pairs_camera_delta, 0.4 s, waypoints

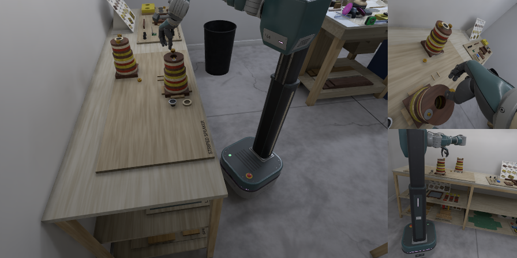R -134 -420 1066, 1 70 72, -59 -58 56, 34, tips 15 22 124, 24 71 125, 6 71 125, -10 40 66, -21 39 59. Base. Camera 1584, -1 -70 -71

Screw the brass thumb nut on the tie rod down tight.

position x=+8 y=-1 z=+1 rotation rx=-0.2 ry=-7.7 rz=-7.9 grip=+1 thumb thumb_x=+0 thumb_y=+0 thumb_z=+0 index index_x=+0 index_y=+0 index_z=+0 middle middle_x=+0 middle_y=+0 middle_z=+0 ring ring_x=+0 ring_y=+0 ring_z=+1 little little_x=+1 little_y=+0 little_z=+0 | base forward=+0 left=+0 turn_left=+0.0
